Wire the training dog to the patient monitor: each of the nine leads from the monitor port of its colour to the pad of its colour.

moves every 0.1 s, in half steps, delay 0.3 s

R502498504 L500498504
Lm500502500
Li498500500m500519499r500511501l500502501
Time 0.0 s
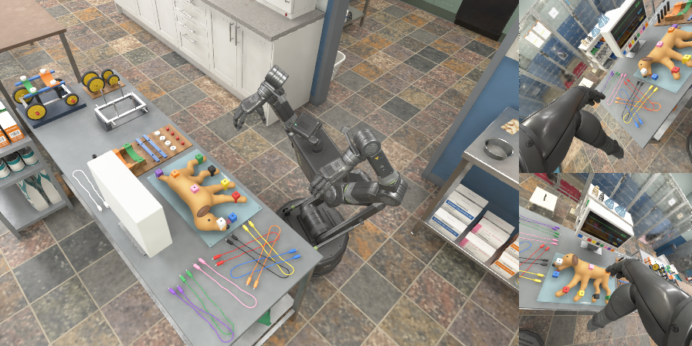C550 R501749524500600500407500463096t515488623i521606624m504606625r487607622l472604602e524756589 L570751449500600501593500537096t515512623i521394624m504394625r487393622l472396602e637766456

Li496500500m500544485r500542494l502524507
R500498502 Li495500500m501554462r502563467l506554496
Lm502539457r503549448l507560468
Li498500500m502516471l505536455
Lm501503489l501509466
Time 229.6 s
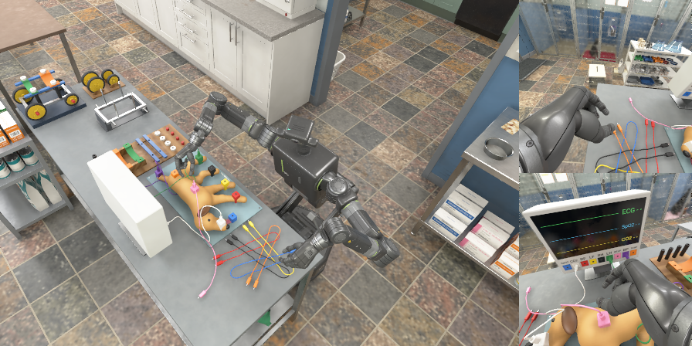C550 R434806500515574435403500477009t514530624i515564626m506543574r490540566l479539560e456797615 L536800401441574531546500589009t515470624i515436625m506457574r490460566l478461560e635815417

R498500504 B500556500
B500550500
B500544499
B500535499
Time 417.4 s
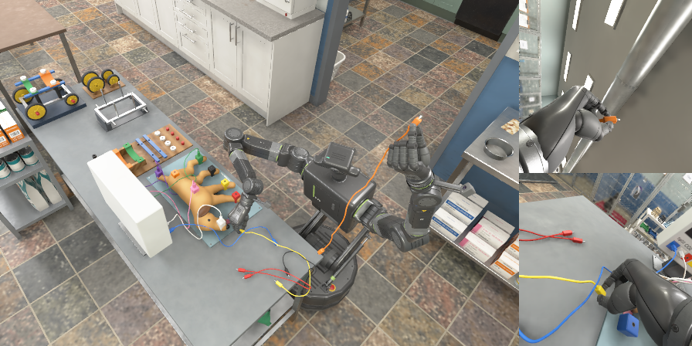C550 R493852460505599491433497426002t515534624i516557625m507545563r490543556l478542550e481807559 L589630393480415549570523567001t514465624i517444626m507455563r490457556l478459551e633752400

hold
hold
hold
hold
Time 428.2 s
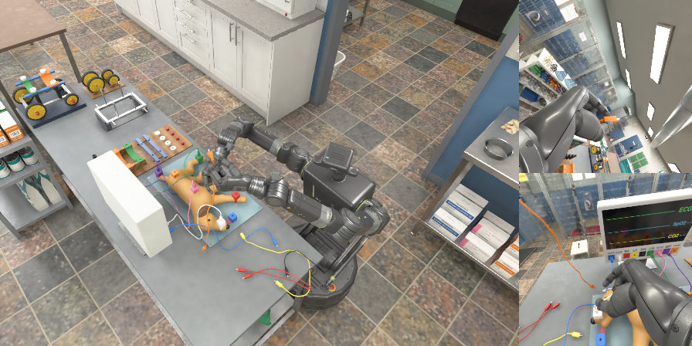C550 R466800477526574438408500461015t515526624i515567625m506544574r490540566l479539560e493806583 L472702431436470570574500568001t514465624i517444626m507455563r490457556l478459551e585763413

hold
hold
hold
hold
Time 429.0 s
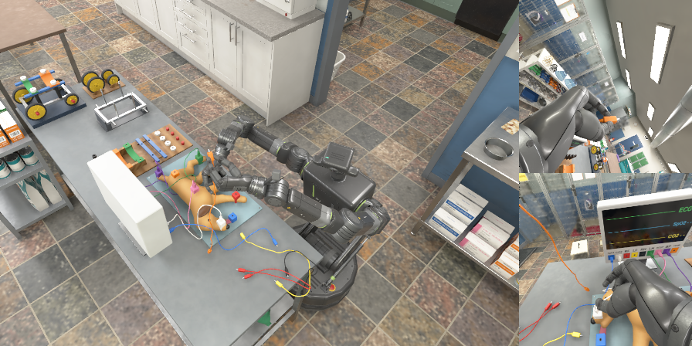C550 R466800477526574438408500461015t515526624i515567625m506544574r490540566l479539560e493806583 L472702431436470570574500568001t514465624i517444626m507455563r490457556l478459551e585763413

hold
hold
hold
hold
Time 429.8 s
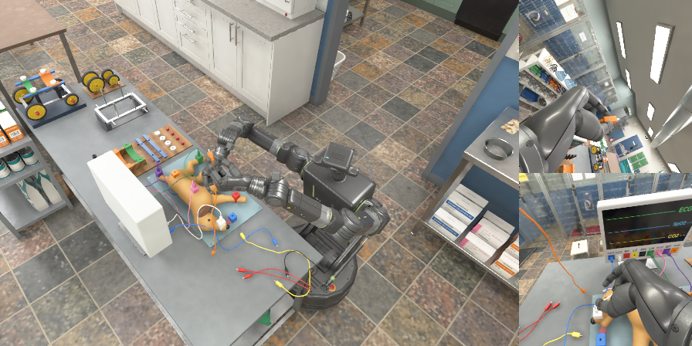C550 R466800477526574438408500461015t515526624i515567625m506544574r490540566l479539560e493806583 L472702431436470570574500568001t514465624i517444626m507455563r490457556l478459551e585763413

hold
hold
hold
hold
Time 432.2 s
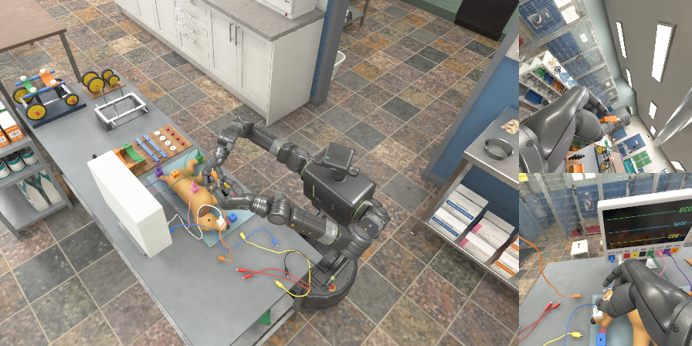C550 R466800477526574438408500461015t515526624i515567625m506544574r490540566l479539560e493806583 L474715423436472571574503568001t514465624i517444626m507455563r490457556l478459551e592768401

L497542512460508503500
L495540516458506505500
L493540518458506505500
L491538523460506503500
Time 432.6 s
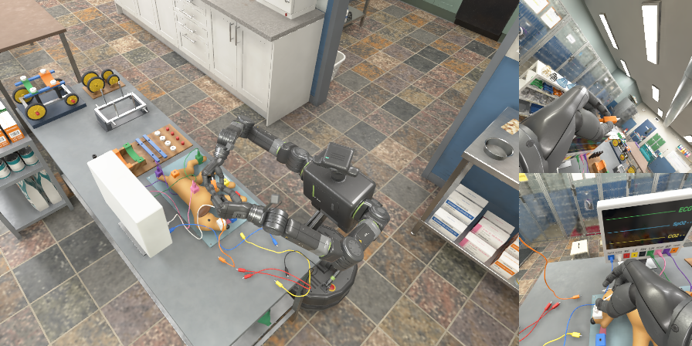C550 R466800477526574438408500461015t515526624i515567625m506544574r490540566l479539560e493806583 L473728425440493580577522560001t514465624i517444626m507455563r490457556l478459551e587780396

L491538523460506503500
L492538525458508503500
L493538522458508503500e485502517
L493540522460506503500
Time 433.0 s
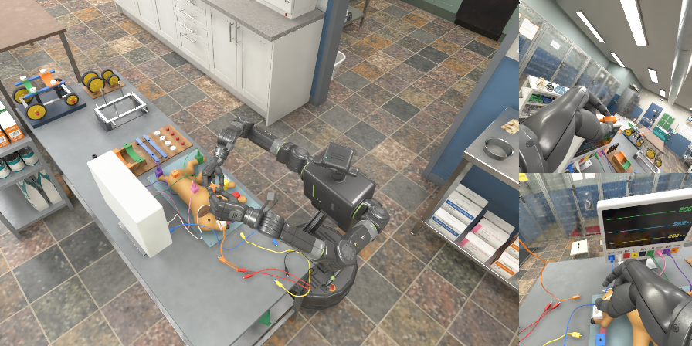C550 R466800477526574438408500461015t515526624i515567625m506544574r490540566l479539560e493806583 L471738428444514581579539548001t514465624i517444626m507455563r490457556l478459551e582786397

L495540520460506503500
L497542520460506503500
L499542520458506503500
L503542518458506503500
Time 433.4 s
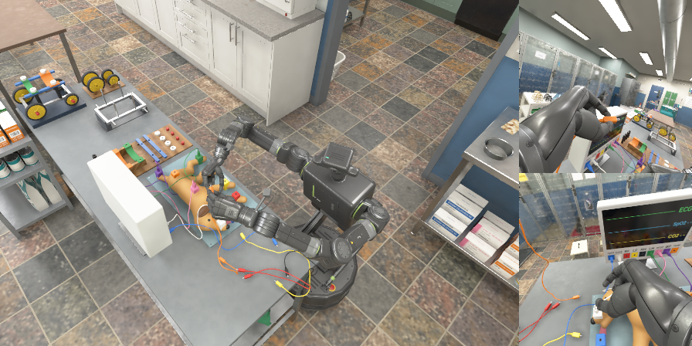C550 R466800477526574438408500461015t515526624i515567625m506544574r490540566l479539560e493806583 L469747433447536577580552531001t514465624i517444626m507455563r490457556l478459551e579787400

L505544514458506503500
L507544512460508503500
L511544509460508503500
L514544507460508503500
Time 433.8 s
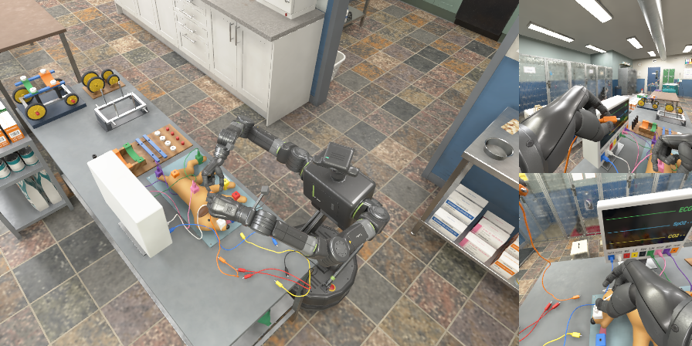C550 R466800477526574438408500461015t515526624i515567625m506544574r490540566l479539560e493806583 L468757436449556566580559511001t514465624i517444626m507455563r490457556l478459551e577788401

L518544501460506503500
L520544497460506503500
L522542497460506503500e517500485
L522544497460506503500e517496485
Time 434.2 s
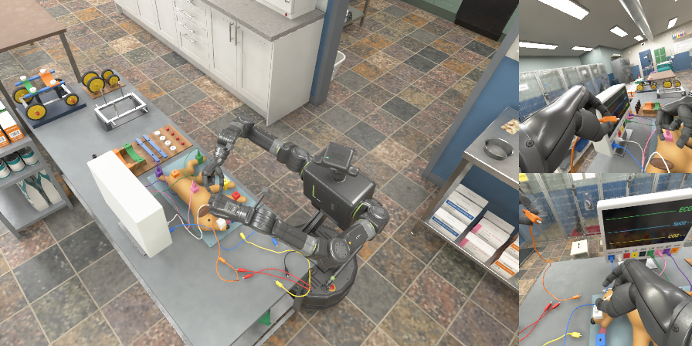C550 R466800477526574438408500461015t515526624i515567625m506544574r490540566l479539560e493806583 L470767437451571551579561491001t514465624i517444626m507455563r490457556l478459551e577789401

L520542495460506503500e517498487
L520542497460508503500e513500489
L518542499462508502500
L512528499474504502500
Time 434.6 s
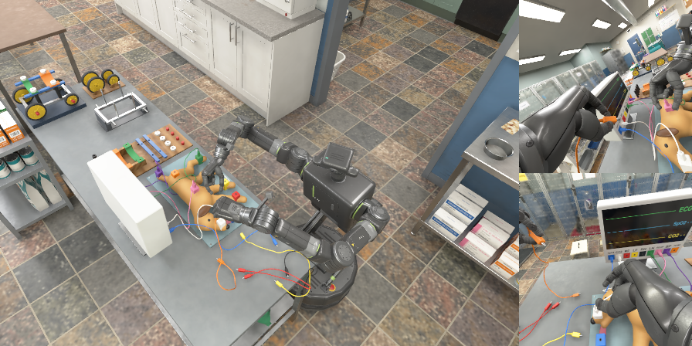C550 R466800477526574438408500461015t515526624i515567625m506544574r490540566l479539560e493806583 L473777436451582531577557471001t514465624i517444626m507455563r490457556l478459551e581789397

hold
hold
hold
hold
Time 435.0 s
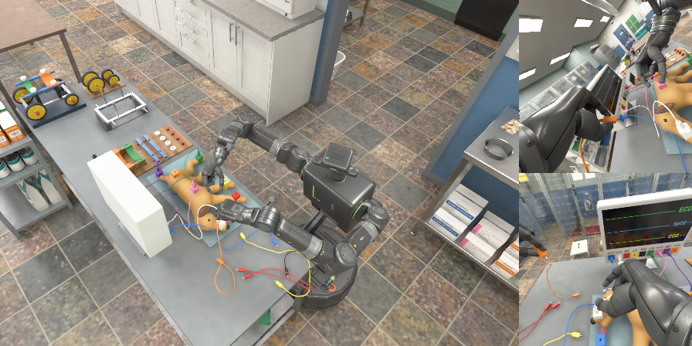C550 R466800477526574438408500461015t515526624i515567625m506544574r490540566l479539560e493806583 L476784435451586514575550456001t514465624i517444626m507455563r490457556l478459551e583789395

hold
hold
B500497498
B501487492
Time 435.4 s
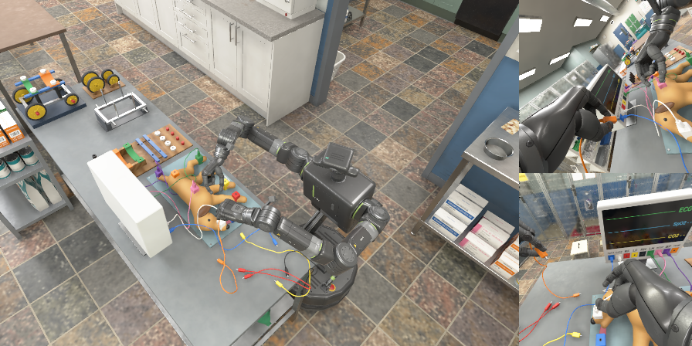C550 R466800477526574438408500461015t515526624i515567625m506544574r490540566l479539560e493806583 L476784435451586514575550456001t514465624i517444626m507455563r490457556l478459551e583789395

B502473484
B502460476
B502453472
B502449469
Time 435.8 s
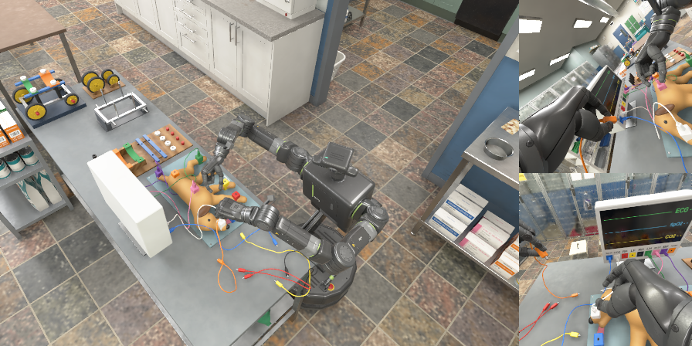C550 R464800481525575438407500463015t515526624i515567625m506544574r490540566l479539560e492806585 L473784438451586516574551455001t514465624i517444626m507455563r490457556l478459551e581789397

B502450470
B502457474
B502467480
B501479487
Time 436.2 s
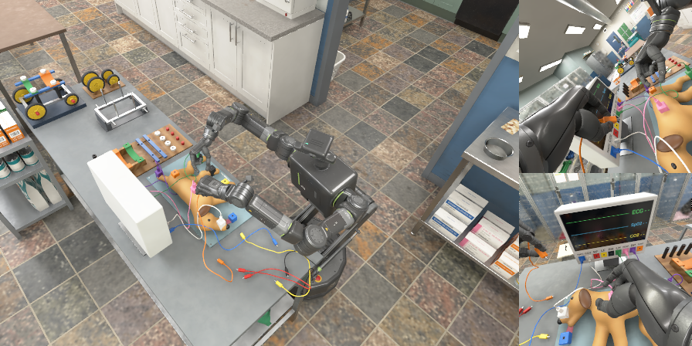C550 R447801510520574436404500471015t515526624i515567625m506544574r490540566l479539560e485806608 L452784466453586519570550449001t514465624i517444626m507455563r490457556l478459551e559789413

B501491495
B502491495
B505480488
B507465480
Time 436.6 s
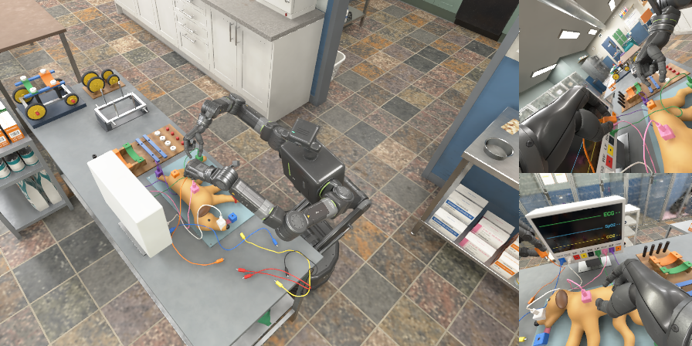C550 R438801527516574435403500476015t515526624i515567625m506544574r490540566l479539560e481806626 L441784484454586522567550445001t514465624i517444626m507455563r490457556l478459551e543789426

B509454474
B510449471
B510449471
B509454474
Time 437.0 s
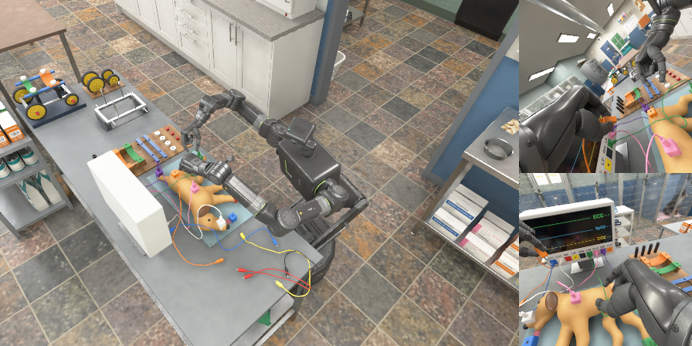C550 R432800539513575435402500480015t515526624i515567625m506544574r490540566l479539560e478806635 L433784495454586524565551443001t514465624i517444626m507455563r490457556l478459551e533789434

B507463479
B505475485
B502488493
hold
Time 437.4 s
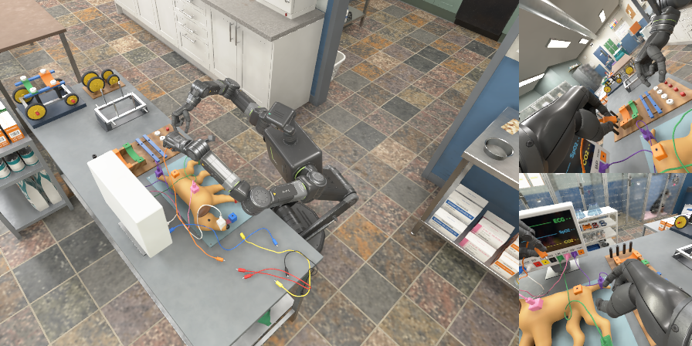C550 R417801569508574433401500488015t515526624i515567625m506544574r490540566l479539560e472806660 L414784525457586527560550437001t514465624i517444626m507455563r490457556l478459551e510789455

hold
hold
hold
hold
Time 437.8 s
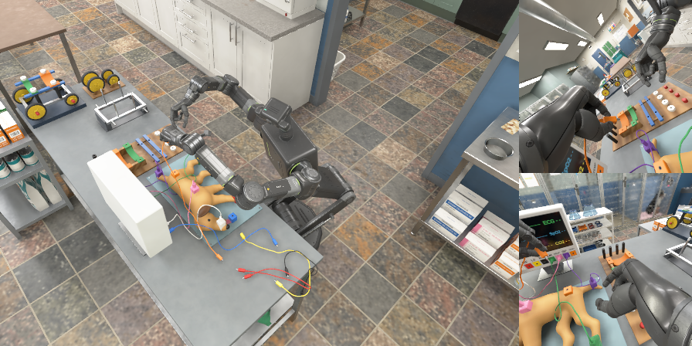C550 R415800574507574433401500490015t515526624i515567625m506544574r490540566l479539560e470806668 L412784531457586528559550436001t514465624i517444626m507455563r490457556l478459551e503789461

hold
hold
hold
L508516497486502505500
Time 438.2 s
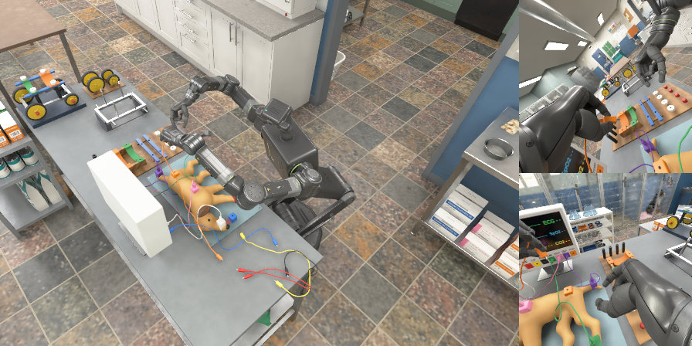C550 R415800575507574433401500490015t515526624i515567625m506544574r490540566l479539560e471806668 L411784531457586528559550436001t514465624i517444626m507455563r490457556l478459551e503789462

R502498500 L510538499471506512500
L512550499463508514500
L510548497463506514500
L510548495463506514500
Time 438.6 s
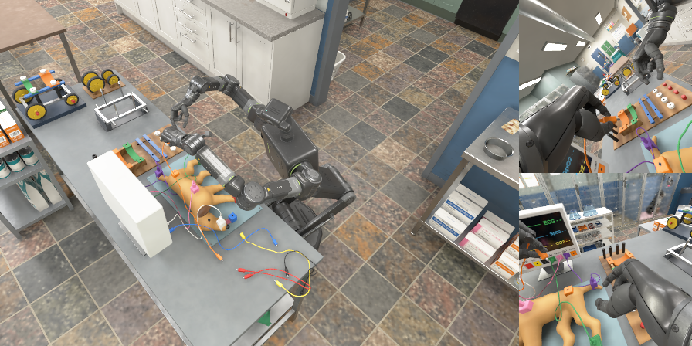C550 R415800574507574433401500490015t515526624i515567625m506544574r490540566l479539560e471806668 L412786531456587523557547433001t514465624i517444626m507455563r490457556l478459551e503789461

L510548497461506515500
L510550499463508514500e502492500
L508550501463508514500
L506550502463506514500
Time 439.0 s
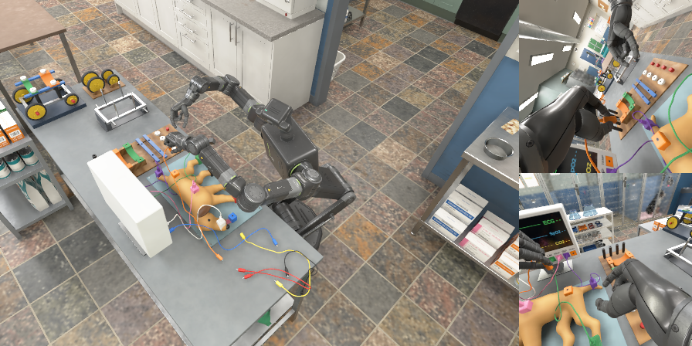C550 R415800575507574433401500490015t515526624i515567625m506544574r490540566l479539560e471806668 L413797530448585503549534420001t514465624i517444626m507455563r490457556l478459551e504789460

L506550502463506514500
L506550502463506514500
L506552502465506512500
L506550502476506508500
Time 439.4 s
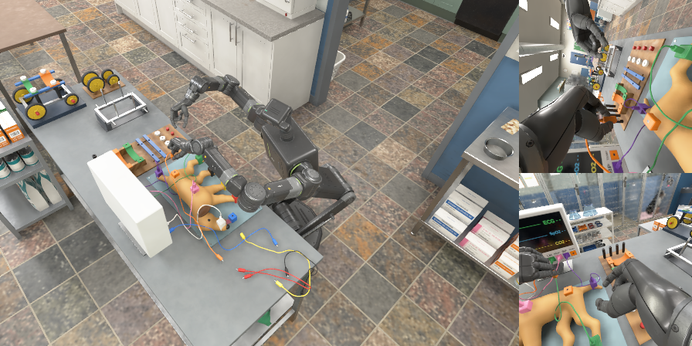C550 R415800575507574433401500490015t515526624i515567625m506544574r490540566l479539560e471806668 L413807529439578484543516411001t514465624i517444626m507455563r490457556l478459551e505788459

L504548500490502505500e496514498
L502536496498500502500e498514496
L502520498e498510498
Le498506500
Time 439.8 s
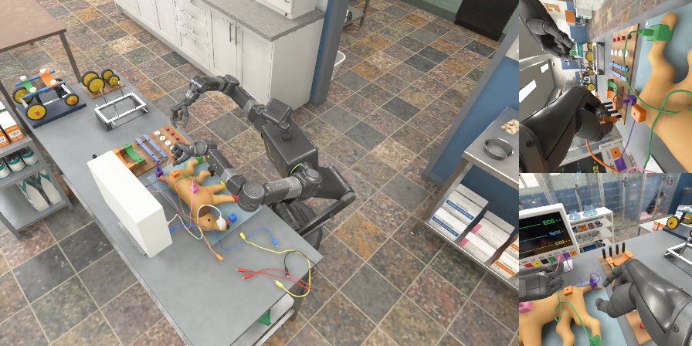C550 R415800575507574433401500490015t515526624i515567625m506544574r490540566l479539560e471806668 L414817529433569472539500408001t514465624i517444626m507455563r490457556l478459551e504788460

L504504500
hold
hold
hold
